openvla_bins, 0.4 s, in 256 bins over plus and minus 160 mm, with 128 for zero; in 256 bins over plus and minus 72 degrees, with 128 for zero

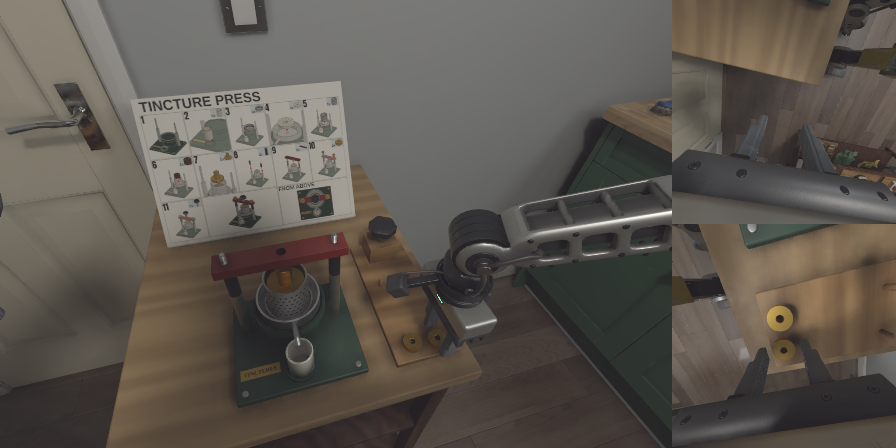R 163 175 517, 0 74 68, -26 -65 71, 42. L -360 110 322, 0 74 68, 26 65 -71, 44. Base. Camera 1317, 0 -73 -68

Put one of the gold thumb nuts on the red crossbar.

128 132 132 128 128 128 97 128 128 128 128 128 128 102 128 128 128
